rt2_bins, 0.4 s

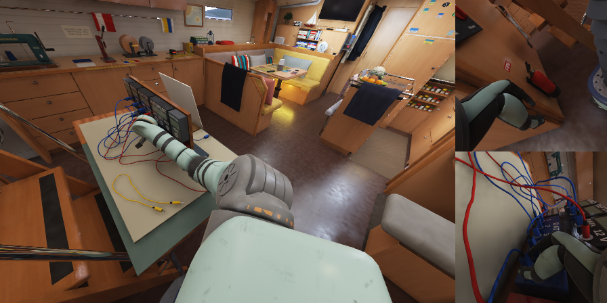R 556 -590 909, -17 -41 -90, 85 -52 7, 13, tips 14 22 104, 14 57 106, 6 38 55. L 131 338 538, 0 0 -100, -99 17 0, 13, tips 13 -22 105, 13 -57 105, 5 -37 62. Base. Head -72 40. Camera 62 -82 1416, 17 -73 -66, -95 -30 8

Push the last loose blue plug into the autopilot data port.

0 130 132 133 128 128 128 214 128 128 128 127 127 127 128 128 130 128 128 128 128 128 128 215 128 128 128 128 128 128 128 128 128 128 128 128 128 128
